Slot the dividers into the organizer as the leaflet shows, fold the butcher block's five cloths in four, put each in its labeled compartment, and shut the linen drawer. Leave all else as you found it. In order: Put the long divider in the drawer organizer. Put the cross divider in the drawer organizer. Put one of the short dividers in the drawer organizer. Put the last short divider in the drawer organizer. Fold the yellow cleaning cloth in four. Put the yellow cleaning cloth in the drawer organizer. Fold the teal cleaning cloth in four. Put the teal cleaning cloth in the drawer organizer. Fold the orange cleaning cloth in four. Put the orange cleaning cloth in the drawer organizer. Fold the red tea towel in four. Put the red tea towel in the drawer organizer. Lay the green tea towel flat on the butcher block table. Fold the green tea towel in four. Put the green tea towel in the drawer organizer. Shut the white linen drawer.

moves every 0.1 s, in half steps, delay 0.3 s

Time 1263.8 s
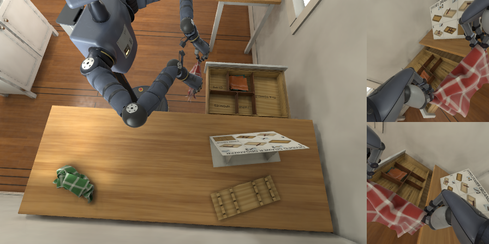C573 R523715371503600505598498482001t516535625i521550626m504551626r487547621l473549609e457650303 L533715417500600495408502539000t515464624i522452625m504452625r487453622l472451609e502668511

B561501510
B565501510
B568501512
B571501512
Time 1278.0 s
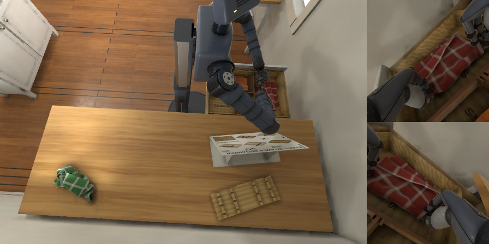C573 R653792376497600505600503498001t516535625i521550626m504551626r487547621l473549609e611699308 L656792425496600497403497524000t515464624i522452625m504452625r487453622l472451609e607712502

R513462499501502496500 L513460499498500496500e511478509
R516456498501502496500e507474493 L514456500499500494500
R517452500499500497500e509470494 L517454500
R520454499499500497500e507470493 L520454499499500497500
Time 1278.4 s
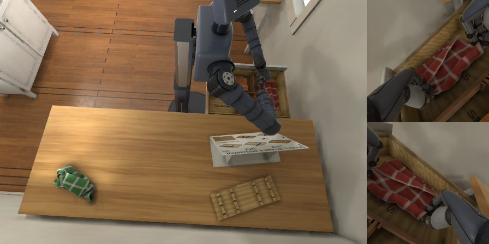C573 R655787376499600506600501498001t516535625i521550626m504551626r487547621l473549609e611697307 L658788425497600496403498524000t515464624i522452625m504452625r487453622l472451609e607709503

R522458500499500497500e506474494 L523456498499500497500
R526458498501500496500e506472494 L526458498499500497500
R528460497501500496500 L530460498498500496500
R531462497 L530462498498500496500
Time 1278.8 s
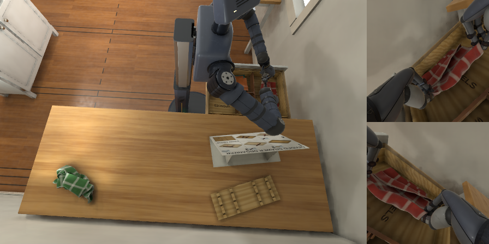C573 R658778376502600506600498497001t516535625i521550626m504551626r487547621l473549609e613691305 L661778424500600496403502525000t515464624i522452625m504452625r487453622l472451609e609705505

R533464498499500497500 L532464500499500497500
R534464499499500494500 L534464499501500496500
R534468499 L536470497
R534474499499500497500 L533474498498500496500
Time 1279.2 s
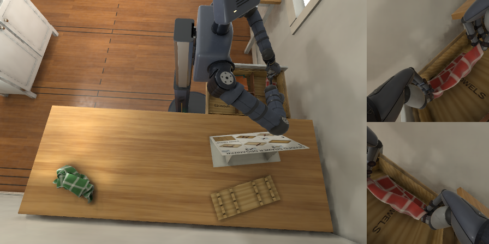C573 R666768375505600506600495497001t516535625i521550626m504551626r487547621l473549609e614685304 L668768424503600494403504524000t515464624i522452625m504452625r487453622l472451609e612700505

R528480497501500496500 L527478499498500496500
R523482498 L523484501499500494500
R517486500501500496500 L518486498
R514490500499500494500 L514490497499500497500
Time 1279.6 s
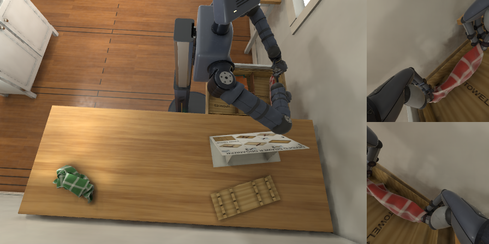C573 R673762375508600505600492497001t516535625i521550626m504551626r487547621l473549609e615682305 L675762424506600494403507524000t515464624i522452625m504452625r487453622l472451609e614698504

R507494500e506492506 L508494498499498497500
R503498499
hold
hold
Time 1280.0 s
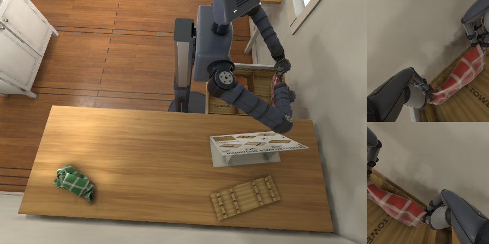C573 R677759375511599505599489497001t516535625i521550626m504551626r487547621l473549609e616681305 L679760423508599493403510524000t515464624i522452625m504452625r487453622l472451609e615697503

hold
hold
R493504500501500503500 L494504501
R486508500 L487508501501502503500
R479514503501500503500 L479514503e498498503
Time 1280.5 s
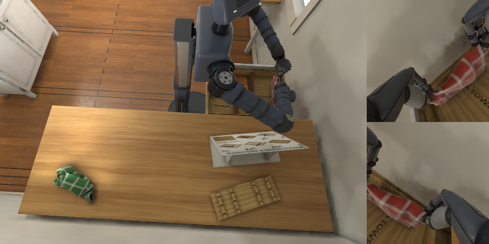C573 R677759375511599505599489497001t516535625i521550626m504551626r487547621l473549609e616681306 L679760423509599493403510524000t515464624i522452625m504452625r487453622l472451609e615697503

R474518502499500504500 L473516501502500504500
R470522502499500504500 L470520502
R467524502501500503500 L467524502499500504500
R468526500501500503500 L469526503499500504500
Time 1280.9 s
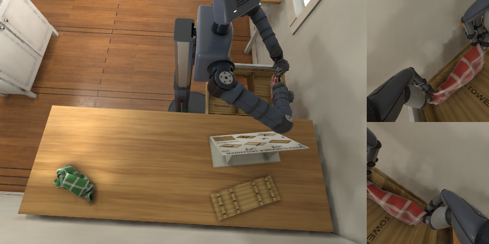C573 R674762375509599505600491497001t516535625i521550626m504551626r487547621l473549609e615681305 L676762424508600494403509525000t515464624i522452625m504452625r487453622l472451609e614697504

R468528500499500504500 L470528502502500504500
R471530500499500504500 L473530501502500504500
R474530502 L473532501
R474532502501500503500e498514503 L474532502501500503500
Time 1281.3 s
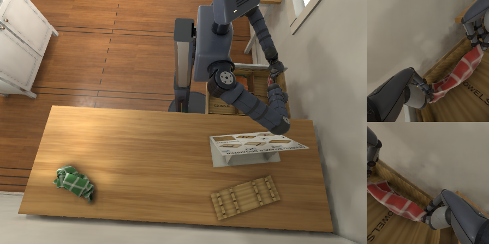C573 R667767375507600505600494497001t516535625i521550626m504551626r487547621l473549609e614685304 L669767424505600494403506524000t515464624i522452625m504452625r487453622l472451609e612700505

R474532502499500504500 L476532500501500503500
R477532502499500504500 L478532500501500503500
R480536501501500503500 L478536500502500504500
R483538500501498503500 L483536500501500506500
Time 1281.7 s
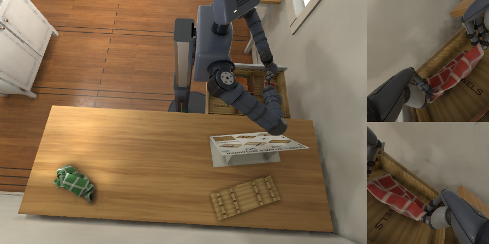C573 R661774375504600505600496497001t516535625i521550626m504551626r487547621l473549609e613689305 L664774424502600495403503524000t515464624i522452625m504452625r487453622l472451609e610703505

R486538500501498503500 L484538502e496510495
R484538502501500503500 L484538502501500503500
R486536503501500503500 L486538500501500503500
R487534501499500504500e501514510 L487534501501500503500
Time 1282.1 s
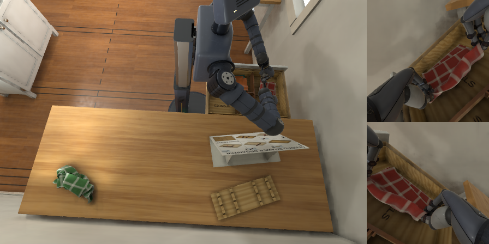C573 R657781376501600505600499498001t516535625i521550626m504551626r487547621l473549609e612693305 L660782424499600496403500524000t515464624i522452625m504452625r487453622l472451609e608707504

R490528501499500504500 L490528501501500503500
R493522500 L493524500501500503500
R493518500501500503500 L493518500501500503500
hold
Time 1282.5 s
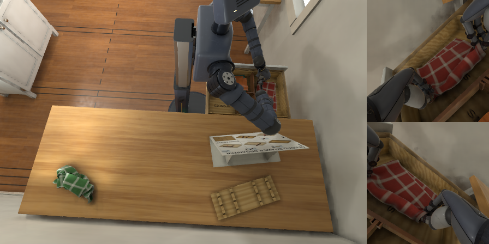C573 R654790376499600505600502498001t516535625i521550626m504551626r487547621l473549609e611698308 L656790425497600496403498524000t515464624i522452625m504452625r487453622l472451609e607710503

hold
hold
R500502500 L500502500t502484495
R501504498t500512496i499497499m500502499r500507501l498506501 L502500501t501490496i499503498m500499499r500495501l499496501
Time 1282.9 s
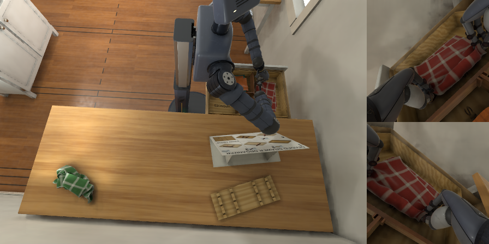C573 R653792376497600506600503498001t516535625i521550626m504551626r487547621l473549609e611699308 L656792425496600496403497525000t515464624i522452625m504452625r487453622l472451609e607711502

Rt499496499i500512502m500512500r499514501l497516501 Lt501500499i499492500m499490500r500487501l499489501
R503504499t499486499i500521501m500517500r498528502l499523501 L503500499t500507500i500485501m500487500r500484500l499481501
R504504501t499482500i500524499m500519500r500521500l501520499 L503502499t501509501i499483500m500487500r500489499l501487499
R507502500t500486500i499521496r501511499l501510499 L503500499t500508501m500490501r500492499l501493499
R507500500t500494500i500511497r502504499l501506499 Li500495500l501497499
R507500500t500499500i500502500 Lt500501500i500499500
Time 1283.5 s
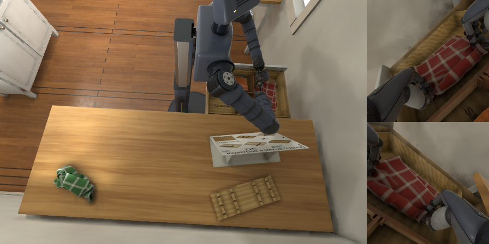C573 R653792376497600505600503498013t515532624i521558628m504561626r486561623l470563611e611699308 L656792425496600497403497524004t515464623i521446625m504444625r487442622l471441610e607711502

R507500500i500497501 Lm500499500
R507500500i500497501
R507500500
R507500500
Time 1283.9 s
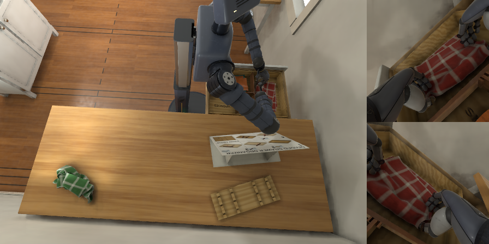C573 R655793376497600505600503498042t515518625i521577624m504574626r488574622l472576610e611700309 L656792425496600497403497524022t515472624i521434625m504435626r487434621l472432609e607711502

R506500499
R506498499
hold
R503498499 L500498500
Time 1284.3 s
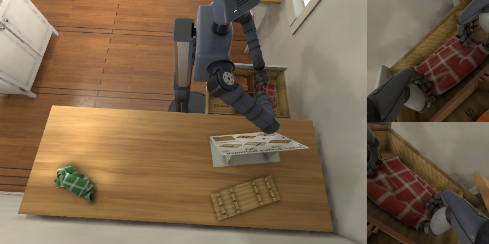C573 R656793376497600506600503498040t515519625i521574625m504574626r488575622l472576610e612700309 L656792425496600497403497524023t515472624i521434625m504435625r487434621l472432609e607711502

R501492498 L500492500
R500482500 L502484501
R500474500e508478496 L502478501
R500470500e507476493 L500474500
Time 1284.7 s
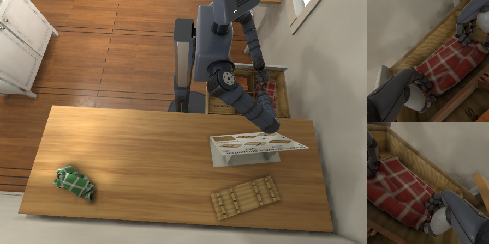C573 R657793376497600506600503498040t515519625i521574625m504574626r488575622l472576610e612699309 L656792425496600497403497524023t515472624i521434625m504435625r487434621l472432609e607711502

R500470500 L497476501
R499476502 L500480500
R500486500 L501488498
hold
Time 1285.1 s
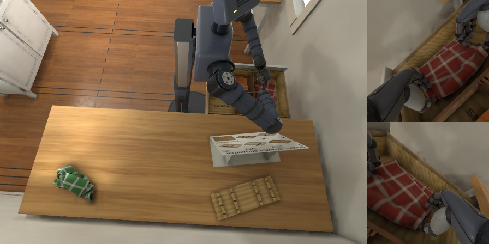C573 R657788376497600506600503498040t515519625i521574625m504574626r488575622l472576610e613696308 L656787425496600496403497525023t515472624i521434625m504435625r487434621l472432609e607709503

hold
hold
R500486500t500503500i500499500m500499500r500497500l500498500 L499486502t500505500i500494500m500494500r500494500l500494500
R500472500t501508498i500496499m500498499 L500470500e508480506
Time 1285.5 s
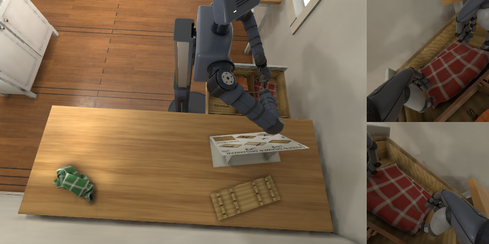C573 R657784376497600505600503498040t515519625i521574625m504574626r488575622l472576610e613694307 L656785425496600497403497524023t515472624i521434625m504435625r487434621l472432609e608708504

R500456500t500503500i500499500m500499500 L500454500t500505500
R500444500t500507499i500496500m500497500 L500444500
R502428501t499500500i500501500m500499500e506454484 L502430504
R503418499t500506499i500496500m500498500e506446484 L508418506499500497500
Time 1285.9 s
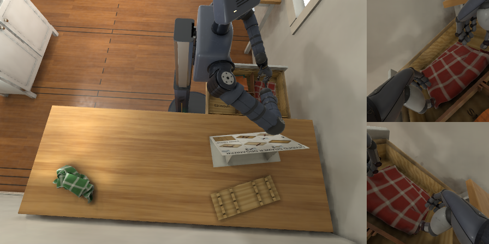C573 R657779376497600505600503498033t515524624i521572625m504573625r488572622l472575610e613691305 L657779425496600496403497524033t515477624i521429625m504429625r487429621l472426609e609705505

R504412501t500496500i500501500m500501500e504444486 L513414513500498493500
R508410498t500496501m500501500 L516414516501498491500
R512408493498498499500i500501500m500501500 L518414519501498488500
R512410489499496494500 L523412520501496488500e500458522
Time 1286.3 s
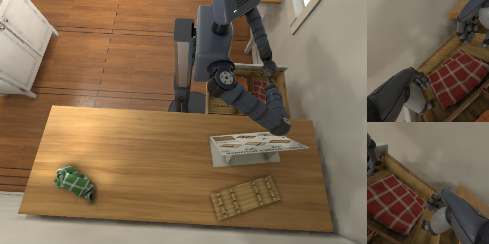C573 R658765376498600506600503498028t515527624i521570625m504571625r488572622l472575610e613684303 L658765426498600496403498524034t515478624i521429625m504429625r487428621l472426609e610700508

R513414480498494489500m500499500 L523414520501496488500e501456520
R513418473496492485500 L523416520501496488500
R513428470497490483500e473458468 L519424518501498488500e497482508
R512438472497492483500 L518434517499498490500e496472514
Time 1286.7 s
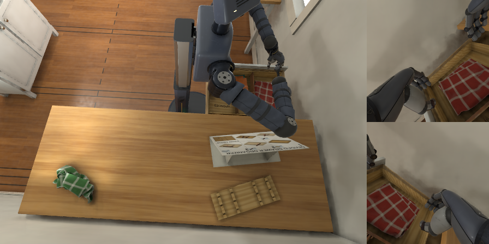C573 R660745374501600505600499499034t515522625i521571625m504572625r488572622l472574610e612673299 L662746430506600497403507522034t515478624i521429625m504429625r487428621l472426609e610692513

R508452477496494488500 L513450513500498493500
R507464483497494491500 L512460511499498494500
R506476487498496492500 L507474507499498497500
R504482491499498494500 L504480505499498497500
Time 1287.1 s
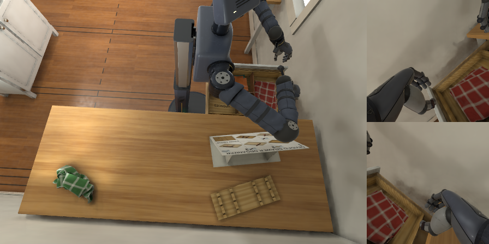C573 R663730368512599502599488506034t515522625i521571625m504571625r488572622l472574610e607664292 L667731434514599497403515520034t515478624i521429625m504429625r487428621l472426609e609685517

R501490496 L503490502
L502496501
hold
hold
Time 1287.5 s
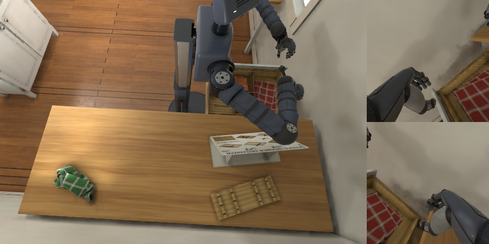C573 R664725365517599501598483509034t515522625i521571625m504571625r488572622l472574610e604661289 L668725435517599497403517518034t515478624i521429625m504429625r487428621l472426609e608682518

hold
B497500500
B490500500
B483500500
B476500500
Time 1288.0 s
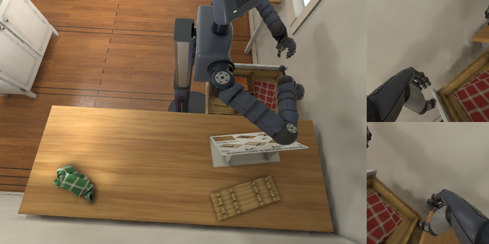C573 R664726365517599501598483508034t515522625i521571625m504571625r488572622l472574610e603661289 L668725435517599497403517518034t515478624i521429625m504429625r487428621l472426609e608682518

B469500500
B462500500
B456500500
B451500500
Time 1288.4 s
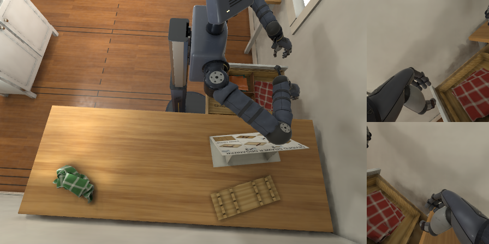C573 R655726366517599501598483508034t515522625i521571625m504571625r488572622l472574610e594661289 L658725436517599497403517518034t515478624i521429625m504429625r487428621l472426609e598682519

B446500500
B441500501
B437500501
B433500500
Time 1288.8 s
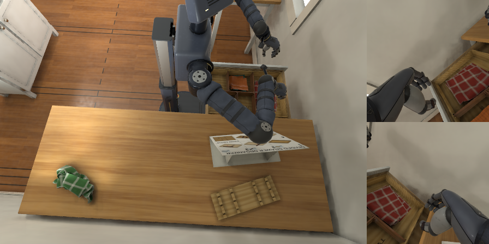C573 R637726367517599501598483508034t515522625i521571625m504571625r488572622l472574610e579661290 L641725436517599497403517518034t515478624i521429625m504429625r487428621l472426609e584682519

B430500500
B428500500
B427500501
B427500501
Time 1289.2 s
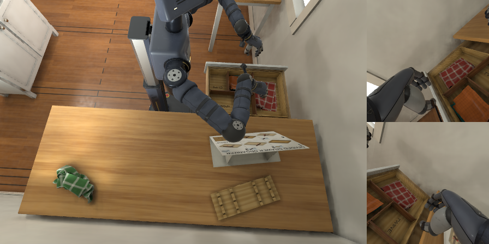C573 R606726368517599501598483509034t515522625i521571625m504571625r488572622l472574610e545661292 L609725438517599497403517518034t515478624i521429625m504429625r487428621l472426609e549682521

B427500501
B427500500
B428500500
B430500500
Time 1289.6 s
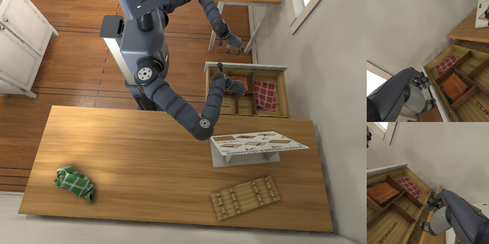C573 R578725370517599501598483509034t515522625i521571625m504571625r488572622l472574610e522661293 L582725440517599497403517518034t515478624i521429625m504429625r487428621l472426609e526682522

B433500500
B437500501
B441500501
B446500500
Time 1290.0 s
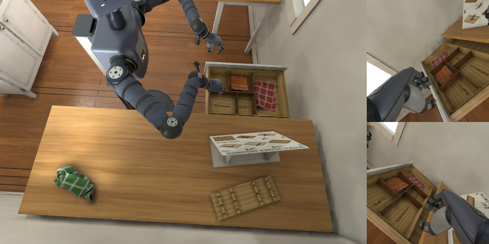C573 R544725372517599501598483509034t515522625i521571625m504571625r488572622l472574610e484661295 L548725441517599497403517518034t515478624i521429625m504429625r487428621l472426609e488682524

B451500500
B456500500
B462500500
B469500500
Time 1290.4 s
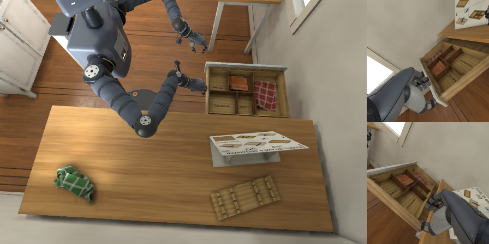C573 R523725373517599501598483509034t515522625i521571625m504571625r488572622l472574610e466661296 L526725443517599497403517518034t515478624i521429625m504429625r487428621l472426609e469682525

B476500501
B482500500
B489500500
hold
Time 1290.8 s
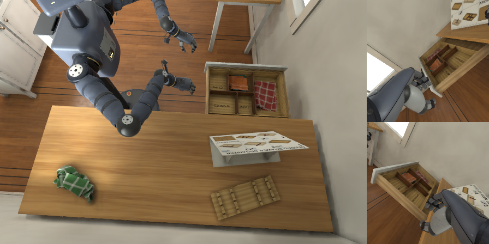C573 R506725374517598501598483509034t515522625i521571625m504571625r488572622l472574610e447661297 L510725444517598497403517518034t515478624i521429625m504429625r487428621l472426609e450682526

B500500496
B501500489
B500500481
B500500474
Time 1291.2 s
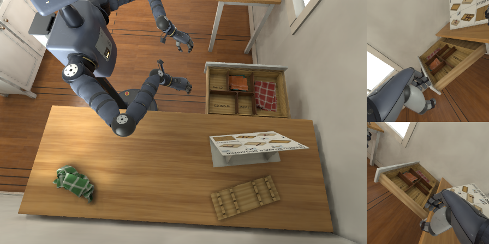C573 R504725374517598501598483509034t515522625i521571625m504571625r488572622l472574610e444661297 L507725444517599497403517518034t515478624i521429625m504429625r487428621l472426609e447682526

R498498496 L497498498 B500500467
B500500461
L501500498500502500500 B500500455
L501500498 B500500450
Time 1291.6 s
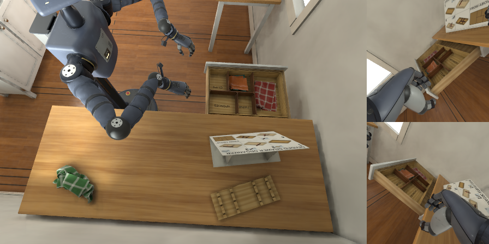C573 R502725366517599500598483503034t515522625i521571625m504571625r488572622l472574610e438661293 L509725435517599496404517524034t515478624i521429625m504429625r487428621l472426609e453682522

R498500499 L499500497 B500500444
B500500439
B500500433
R498500499 B500500429
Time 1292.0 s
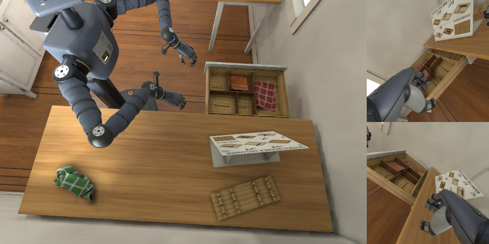C573 R494725348517599498598483489034t515522625i521571625m504571625r488572622l472574610e422661286 L511725416516599493409517537034t515478624i521429625m504429625r487428621l472426609e466682511

B500500426
B500500423
B500500420
L498498499 B500500417
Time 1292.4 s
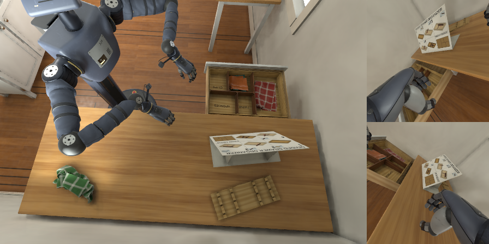C573 R478726324516599495594483470034t515522625i521571625m504571625r488572622l472574610e396661278 L509725387514599490418517555034t515478624i521429625m504429625r487428621l472426609e484682490

B500500415
B500500414
B500500414
B500500414
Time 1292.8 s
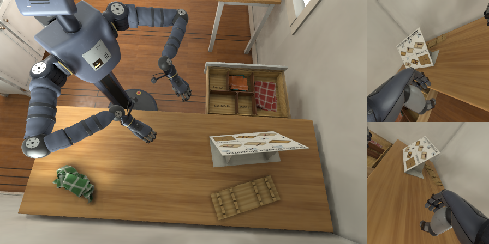C573 R454726301514599491584483448034t515522625i521571625m504571625r488572622l472574610e364661276 L499725355511599487434517573034t515478624i521429625m504429625r487428621l472426609e499682461

B500500414
B500500416
B500500418
B500500420
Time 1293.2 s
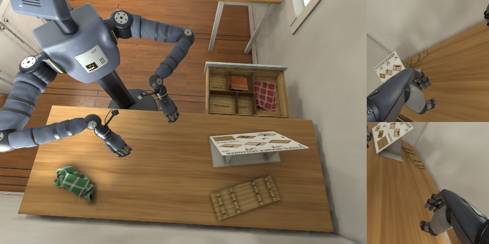C573 R423726284512599488568483429034t515522625i521571625m504571625r488572622l472574610e330661282 L480725324508599485454517587034t515478624i521429625m504429625r487428621l472426609e507682427

B500500423
B500500426
B500500430
L502500501 B500500435
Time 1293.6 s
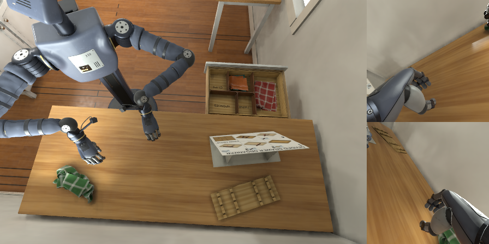C573 R391726275508599485549483414034t515522625i521571625m504571625r488572622l472574610e299661296 L456725301504599483477517596034t515478624i521429625m504429625r487428621l472426609e507682394

B500500440
B500500446
B500500451
L502500501 B500500457
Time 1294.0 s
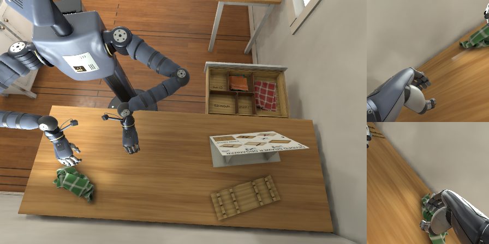C573 R362726274505599484531483406034t515522625i521571625m504571625r488572622l472574610e276661314 L431725286500599483497517598034t515478624i521429625m504429625r487428621l472426609e500682366

B500500463
B500500470
R503498499 L502500501 B500500477
B500500484
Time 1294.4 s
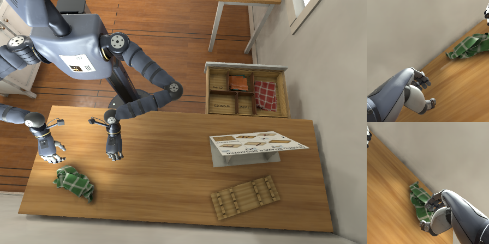C573 R343725276503599483517483403034t515522625i521571625m504571625r488572622l472574610e263661329 L413725279498599483511517598034t515478624i521429625m504429625r487428621l472426609e492682347

R504500501 L504500501 B500500491
hold
hold
hold
